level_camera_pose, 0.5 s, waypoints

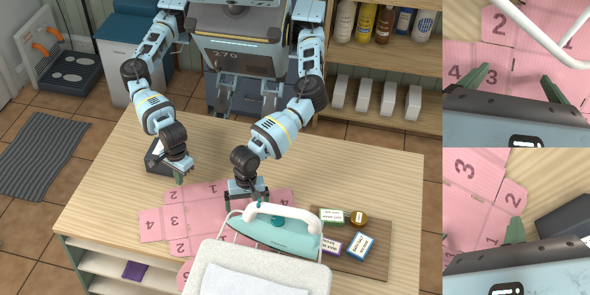R -193 1318 1088, 0 100 -6, -78 3 63, 0. L 33 1336 971, 3 98 -18, -99 1 -11, 110. Base. Camera 1363, -3 73 68, 100 4 0
R452830522500600494422503563000 L508834493503598482401501489110 B500500500

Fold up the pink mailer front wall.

R461830529499600499452501587000 L508840492503598481401500489110
